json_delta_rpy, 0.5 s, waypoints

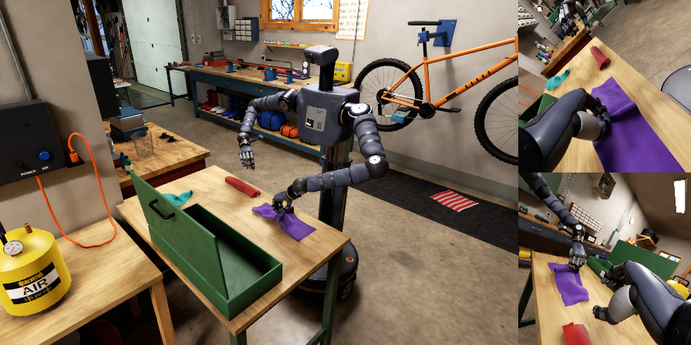R 382 -203 168, 22 58 -78, 57 57 59, 46, tips 15 17 124, 21 77 125, 4 78 125, -13 78 122, -27 80 110. L 460 105 67, 0 -5 -100, 3 100 -5, 0, tips 16 -46 121, 20 -60 125, 4 -58 124, -13 -54 122, -28 -56 109. Base. Camera 1371 953 926, -59 -66 -46, -74 68 -2

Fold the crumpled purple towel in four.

{"right": {"position": {"x": 0.1, "y": -0.1, "z": -0.2}, "thumb": {"thumb_x": 0.1, "thumb_y": 0.3, "thumb_z": 0.0}, "index": {"index_x": -0.1, "index_y": -0.6, "index_z": 0.0}, "middle": {"middle_x": 0.0, "middle_y": -0.7, "middle_z": 0.0}, "ring": {"ring_x": 0.0, "ring_y": 0.2, "ring_z": 0.0}, "little": {"little_x": 0.0, "little_y": -0.2, "little_z": 0.0}}, "left": {"position": {"x": -0.1, "y": -1.2, "z": 15.6}, "thumb": {"thumb_x": 2.4, "thumb_y": -18.7, "thumb_z": -9.6}, "index": {"index_x": 0.0, "index_y": 15.8, "index_z": -6.1}, "middle": {"middle_x": 0.4, "middle_y": 7.0, "middle_z": -3.1}, "ring": {"ring_x": 0.0, "ring_y": -0.3, "ring_z": 0.0}, "little": {"little_x": 0.0, "little_y": -0.4, "little_z": 0.0}}}
